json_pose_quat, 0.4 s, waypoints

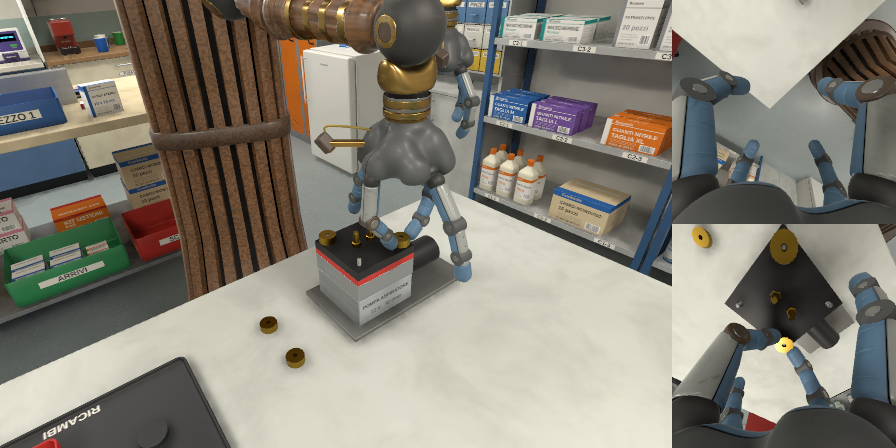R 555 284 135, 0 0 -100, -40 92 0, 20, tips 0 -20 178, 116 0 177, 0 20 178, -115 0 177. L 258 461 199, 0 0 -100, 40 -92 0, 126, tips 0 73 179, 73 0 179, 0 -73 179, -73 0 178. Camera 1040 97 472, -84 15 -52, 21 98 -5
{"right": {"position": [0.555, 0.284, 0.135], "rotation": [0.002, 0.203, -0.979, 0.001], "gripper": 0.020, "thumb": [0.000, -0.020, 0.178], "index": [0.116, 0.000, 0.177], "middle": [0.000, 0.020, 0.178], "ring": [-0.115, 0.000, 0.177]}, "left": {"position": [0.258, 0.461, 0.199], "rotation": [0.000, -0.979, -0.203, 0.000], "gripper": 0.126, "thumb": [0.000, 0.073, 0.179], "index": [0.073, 0.000, 0.179], "middle": [0.000, -0.073, 0.179], "ring": [-0.073, 0.000, 0.178]}}

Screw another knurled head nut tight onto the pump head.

{"right": {"rotation": [0.001, 0.203, -0.979, 0.000], "gripper": 0.005, "thumb": [0.000, -0.011, 0.173], "middle": [0.002, 0.008, 0.172]}, "left": {"rotation": [0.000, -0.979, -0.203, 0.001], "gripper": 0.127, "index": [0.075, 0.000, 0.179], "middle": [0.000, -0.074, 0.179], "ring": [-0.075, 0.000, 0.179]}}
